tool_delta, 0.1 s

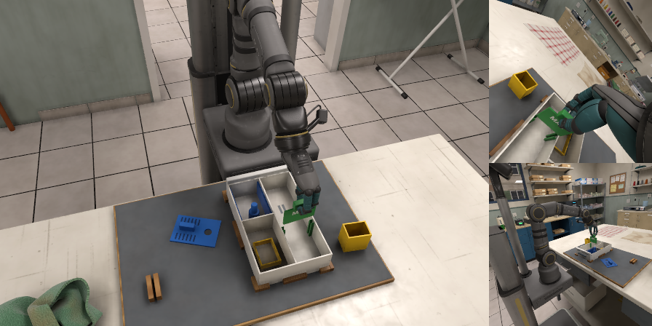R 116 590 463, 0 100 0, 28 0 -96, 8, tips 13 28 105, 19 49 105, 4 50 105. Base. Camera 1592, 0 72 69, 100 -1 0

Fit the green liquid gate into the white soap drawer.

R501500503495496504492t500507498i500496499m500497499 B500500500
